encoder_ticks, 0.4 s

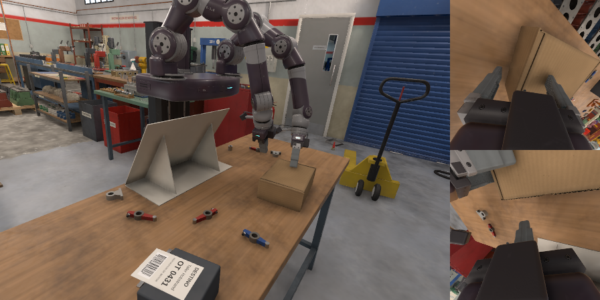R joints -24 28 65 71 71 24 -50, 362 39 132, -4 40 -91, 9 -91 -41, 0. L joints 3 46 61 54 64 25 -46, 468 125 70, 14 -37 -92, 26 -88 39, 94. Torso joints 848. Base. Camera 740 -794 463, -52 77 -36, 81 58 7
1776,2371,2784,2856,2860,2322,1476,0,2079,2570,2747,2659,2772,2328,1528,94,848,0,0,2048

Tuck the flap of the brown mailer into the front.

1775,2356,2775,2878,2847,2325,1490,0,2077,2580,2745,2652,2771,2324,1528,94,847,0,0,2048
